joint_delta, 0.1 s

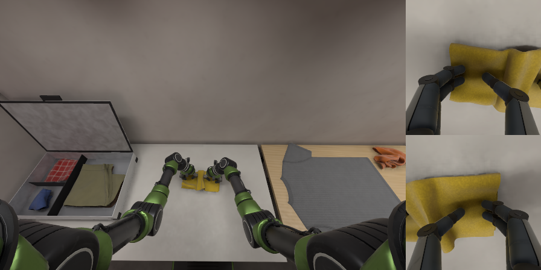R joints -12 10 63 42 -66 91, 495 -65 23, 0 0 -100, -9 -100 0, 30, tips 0 -24 145, 12 23 146, -12 23 146. L joints -8 14 57 42 -74 80, 513 93 23, 0 0 -100, -8 -100 0, 30, tips 0 24 146, 12 -23 147, -12 -23 146. Torso joints 804. Base. Head 0 52. Camera 109 0 1003, 62 0 -79, 0 -100 0

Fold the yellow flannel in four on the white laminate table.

R507504493501492486501t500500501i500501501m500500501 L508497502505500497501t500500499i500499501m500500501 B500500500
